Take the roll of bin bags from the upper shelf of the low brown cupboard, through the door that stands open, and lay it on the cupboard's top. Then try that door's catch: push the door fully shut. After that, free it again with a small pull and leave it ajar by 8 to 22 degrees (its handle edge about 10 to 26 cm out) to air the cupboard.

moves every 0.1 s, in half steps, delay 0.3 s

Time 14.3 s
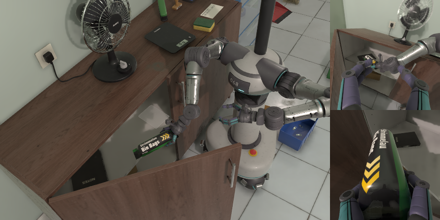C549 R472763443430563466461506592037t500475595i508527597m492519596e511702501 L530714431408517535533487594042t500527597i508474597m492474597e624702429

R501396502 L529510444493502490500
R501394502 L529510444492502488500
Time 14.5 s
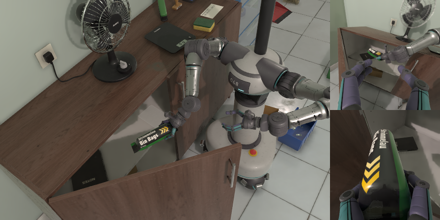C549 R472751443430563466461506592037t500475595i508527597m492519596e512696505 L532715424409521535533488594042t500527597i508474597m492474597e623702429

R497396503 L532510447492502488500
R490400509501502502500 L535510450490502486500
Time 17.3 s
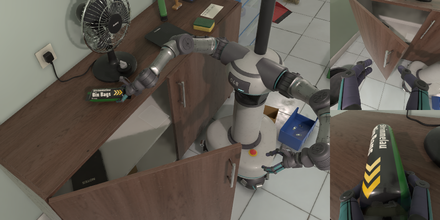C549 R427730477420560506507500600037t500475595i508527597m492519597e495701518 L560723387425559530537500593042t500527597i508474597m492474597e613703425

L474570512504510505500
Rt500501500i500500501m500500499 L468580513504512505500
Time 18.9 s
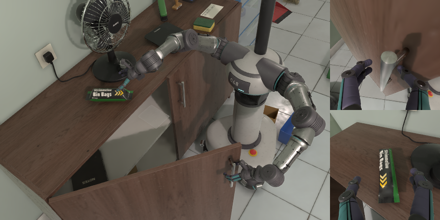C549 R434706476420560506507500600081t500453596i508546597m492546597e501695516 L534760402427550546553500585041t500526596i508474597m492474597e600716419

L479500564500502500500
L477500571500502500500
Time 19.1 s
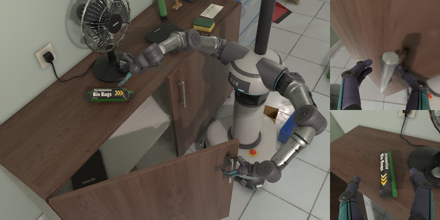C549 R437699476420560506507500600081t500453596i508545597m492545597e503695514 L532759407427550547554500584041t500526596i508474597m492474597e602714420

L474498574500502500500
L472498575500502500500
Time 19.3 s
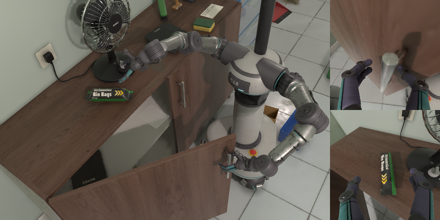C549 R438696476420560506507500600081t500453596i508545597m492545597e504695512 L530759413427550547554500584041t500526596i508474597m492474597e603713420

L470500575500502500500
L467500574500502500500
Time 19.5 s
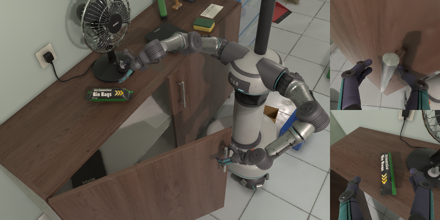C549 R438697476420560506507500600081t500453596i508545597m492545597e504695512 L528760420428550547555500584041t500526596i508474597m492474597e603711421

L465498573500502500500
L462498571500502500500
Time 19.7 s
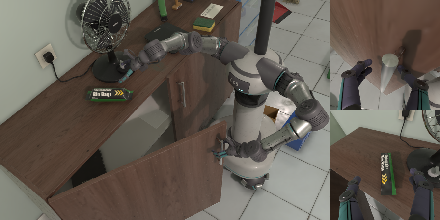C549 R438697476420560506507500600081t500453596i508545597m492545597e504695512 L525759428428550548555500583042t500527596i508474597m492474597e602710421

L460500570
L460500570
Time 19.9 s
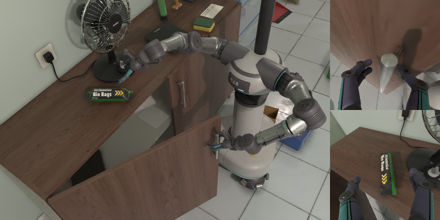C549 R438697476420560506507500600081t500453596i508545597m492545597e504695512 L521760437428550548556500583042t500527596i508474597m492474597e599709422

L457498569
L455500567
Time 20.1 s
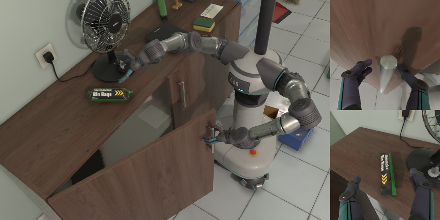C549 R438697476420560506507500600081t500453596i508545597m492545597e504695512 L517759444429550549556500583042t500527596i508474597m492474597e595709422

L454500565
L452498564
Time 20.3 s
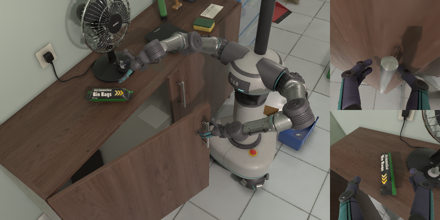C549 R438697476420560506507500600081t500453596i508545597m492545597e504695512 L513759452429550549557500582042t500527596i508474597m492474597e590709423

L451498562
L449500563
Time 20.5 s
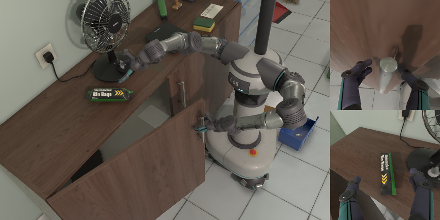C549 R438697476420560506507500600081t500453596i508545597m492545597e504695512 L508760459429550549557500582042t500527596i508474597m492474597e584710424

L449500561
L448498557
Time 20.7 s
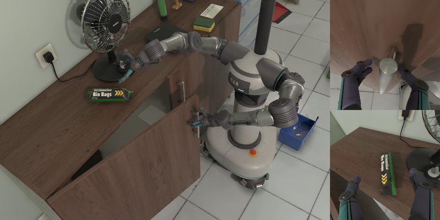C549 R438697476420560506507500600081t500453596i508545597m492545597e504695512 L503759466429550549557500582042t500527596i508474597m492474597e578711427

L449500552
L453500547500498500500
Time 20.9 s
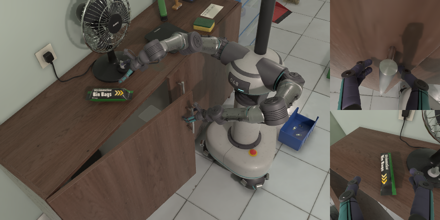C549 R438697476420560506507500600081t500453596i508545597m492545597e504695512 L497759473429550549557500582042t500527596i508474597m492474597e571712430

L456498542
L463498536
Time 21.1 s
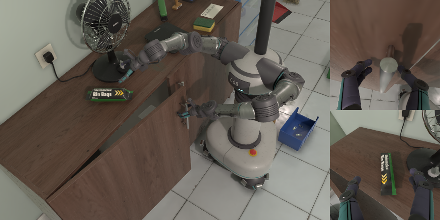C549 R438697476420560506507500600081t500453596i508545597m492545597e504695512 L491759479429550549557500582042t500527597i508474597m492474597e565712435

L467500530500498500500
L473500522
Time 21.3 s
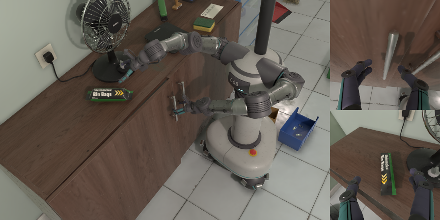C549 R438697476420560506507500600081t500453596i508545597m492545597e504695512 L486760485429550549556500583042t500527597i508474597m492474597e560712440

L478498519501498502500
L482498516
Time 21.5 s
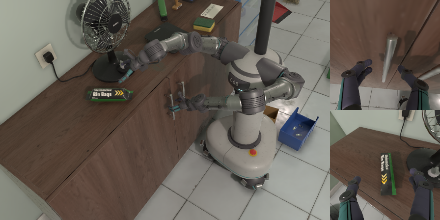C549 R438697476420560506507500600081t500453596i508545597m492545597e504695512 L482759489428550548556500583042t500527597i508474597m492474597e556713445

L485500513500498500500
L489500512
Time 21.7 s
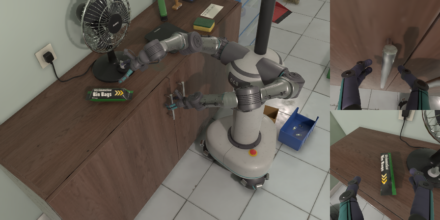C549 R438697476420560506507500600081t500453596i508545597m492545597e504695512 L479760491428550548555500583042t500527597i508474597m492474597e554713449

L491498511
L493498510
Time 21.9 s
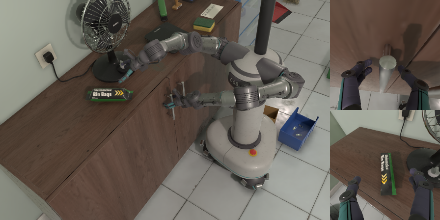C549 R438697476420560506507500600081t500453596i508545597m492545597e504695512 L476759493427550548555500584042t500527597i508474597m492474597e552713451

L492498509
R499500502 Li500501501
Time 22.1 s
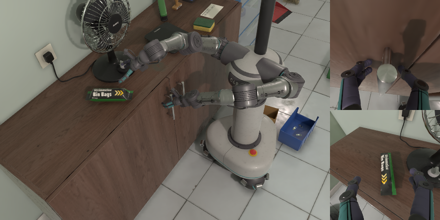C549 R438697476420560506507500600081t500453596i508545597m492545597e504695512 L475760494427550547554500584042t500527597i508473596m492474597e551713452

R499500502 L492498509
L494498508t500498500i500502501m500502500
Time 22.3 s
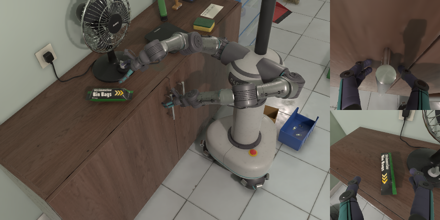C549 R438696476420560506507500600081t500453596i508545597m492545597e504695512 L475760494427550547554500584042t500527596i508473596m492474597e551713453

L502498499t500495500i500505501m500505500
L510498493
L515500487t500495500m500505500
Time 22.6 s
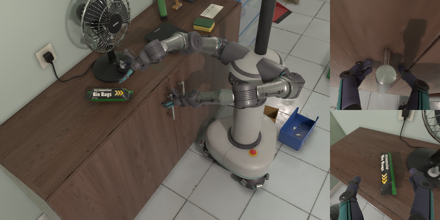C549 R438696476420560506507500600081t500453596i508545597m492545597e504695512 L475760494427550547554500584042t500527596i508473596m492474597e551713453

L517500487t500495500i500505500m500505500
R500498500 L512500492t500495500i500505500m500505500
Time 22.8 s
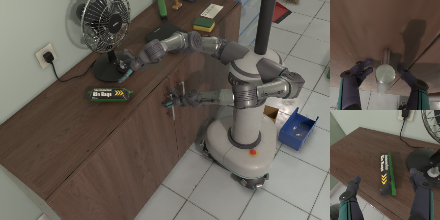C549 R438697477420560506507500600081t500453596i508545597m492545597e504695512 L476759494427550547554500584038t500524596i508475597m492476597e551713452

Lt500495500i500505500m500506500
R501500502 Lt500494500i500505500m500506500
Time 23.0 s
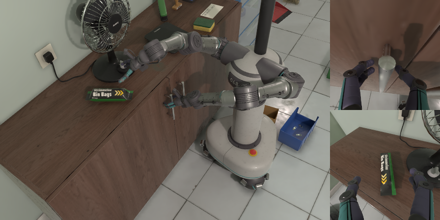C549 R438697476420560506507500600081t500453596i508545597m492545597e504695512 L477759493427550547554500584033t500522596i508477597m492479597e552713450

L500498500t500494500i500505500m500506500
Lt500494500i500505500m500506500
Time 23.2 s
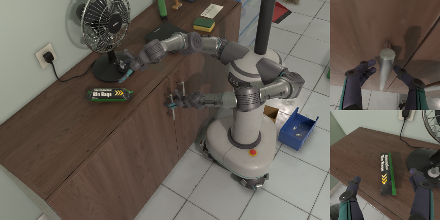C549 R438696476420560506507500600081t500453596i508545597m492545597e504696512 L478759492427550547554500584027t500519596i508480597m492481597e553713448

Lt500494500i500505500m500506500
L500500500t500494500i500505500m500506500
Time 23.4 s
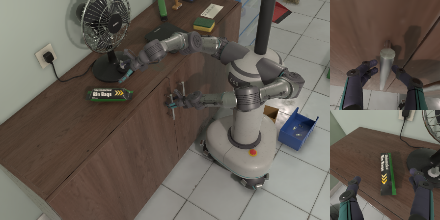C549 R438697476420560506507500600081t500453596i508545597m492545597e504695512 L478759492427550547554500584021t500516596i508483597m492485597e554713448

Lt500494500i500505500m500506500
Lt500494500i500505500m500506500
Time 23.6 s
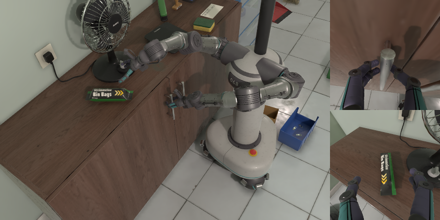C549 R438697476420560506507500600081t500453596i508545597m492545597e504695512 L478759492427550547554500584014t500512596i508486597m492488597e554713448

R502498499 Lt500494500i500505500m500506500
Li500506500m500505500
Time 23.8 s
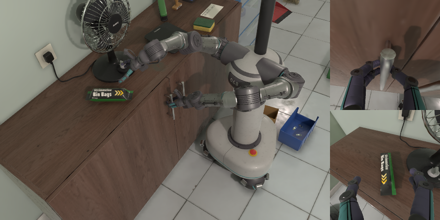C549 R438697476420560506507500600081t500453596i508545597m492545597e504695513 L478759492427550547554500584008t500509596i508488597m492491597e554713448

Li500506500
R500500500 Li500506500m500503499
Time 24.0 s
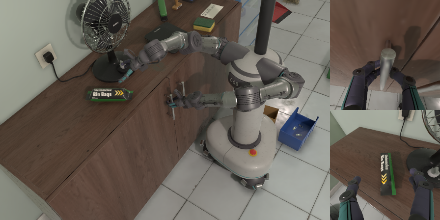C549 R438697476420560506507500600081t500453596i508545597m492545597e504695513 L478759492427550547554500584002t500506596i508491597m492494597e554713448

Lt500490494i500507496m500509495
Lt500484489i500510493m500514492
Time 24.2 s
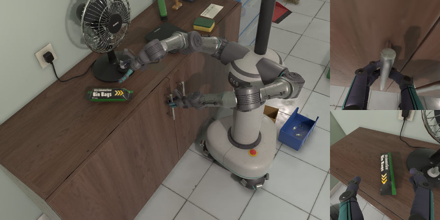C549 R438696476420560506507500600081t500453596i508545597m492545597e504695512 L478759492427550547554500584000t500503597i508494597m492496598e554713448

L502500499
L507498494t500486491i500508495m500513493
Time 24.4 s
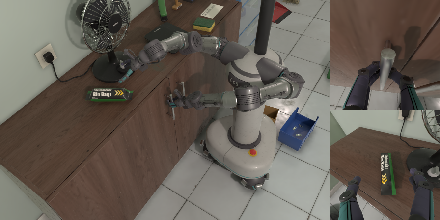C549 R438697476420560506507500600081t500453596i508545597m492545597e504695512 L478759492427550547554500584000t500503597i508497597m492497598e554713448

L513498488500502500500i500508496
L520498482t500485490i500510495m500515491
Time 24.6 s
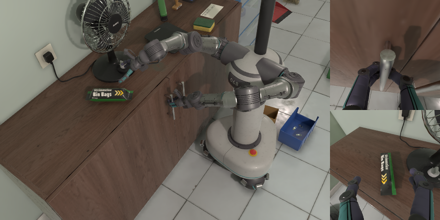C549 R438697476420560506507500600081t500453596i508545597m492545597e504695512 L478759492427550547554500584000t500500595i508499595m492499596e554713448

L525498478500504500500t500482487i500512493m500517489
L530498473500504500500t500479484i500514491m500520487
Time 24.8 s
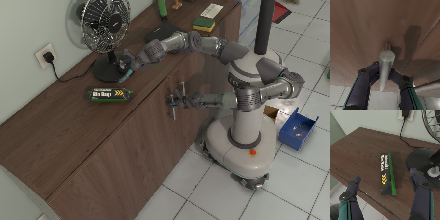C549 R438697476420560506507500600081t500453596i508545597m492545597e504695512 L479759491427550547555500584000t500500594i508500594m492499596e554713448

L536498467500504500500t500478482i500514490m500522485
L540498459500506500500t500477479i500514489m500523483
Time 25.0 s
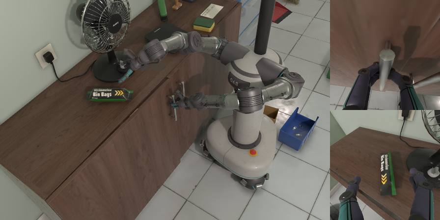C549 R438697476420560506507500600081t500453596i508545597m492545597e504695512 L481759490428550548555500583000t500499594i508501594m492499596e555713446

L545498454500506500500t500477477i500511491
L548498451500506500500t500478478i500509493
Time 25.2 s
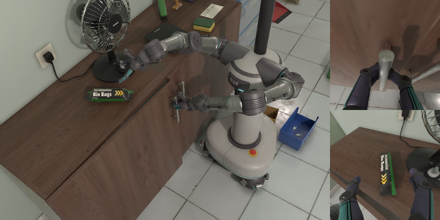C549 R438697476420560506507500600081t500453596i508545597m492545597e504695512 L484760487429550549557500582000t500498594i508505592m492500596e557713443

L548498449500506500500t500480480i500508495
L544498450500508500500t500483484i500509494m500519486
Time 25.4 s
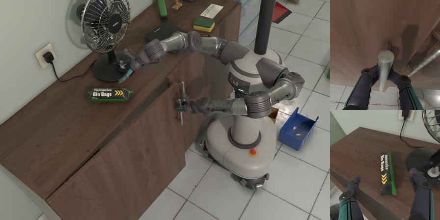C549 R438697476420560506507500600081t500453596i508545597m492545597e504695512 L489760483430550551559500581000t500496593i508507590m492501595e561713439

L541498455500508500500t500488492i500510494m500517488
L537500462500506500500m500514491
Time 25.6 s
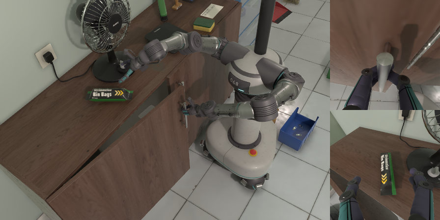C549 R438697476420560506507500600081t500453596i508545597m492545597e504695512 L494760478431550552560500580000t500491589i508508589m492504593e566712434

L530500466500504500500i500509494m500511493
L523500472500504500500t500491493i500509494
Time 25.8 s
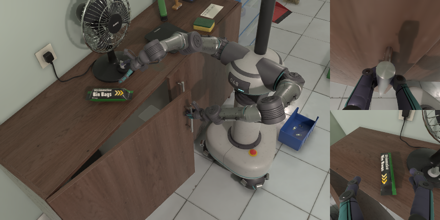C549 R438697476420560506507500600081t500453596i508545597m492545597e504695512 L498759473432550554563500578000t500484583i508509589m492511589e571711431

L520500477t500491492i500509494m500511491
L516500483500502500500m500512491
